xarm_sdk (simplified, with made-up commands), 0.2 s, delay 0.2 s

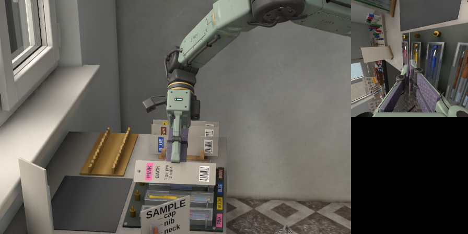R 630 271 82, -16 75 -64, 13 -62 -77, 0. Base. Camera 314 1298 633, 27 -88 -39, -96 -30 0
arm.set_servo_cartesian([630.2, 271.3, 82.1, -129.6, 0.0, 12.2])
arm.set_gripper_position(3)
base.move(0.0, 0.0, 0.0)

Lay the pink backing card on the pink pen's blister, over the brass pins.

arm.set_servo_cartesian([615.4, 339.2, 62.6, -114.3, -0.1, 11.9])
arm.set_gripper_position(0)
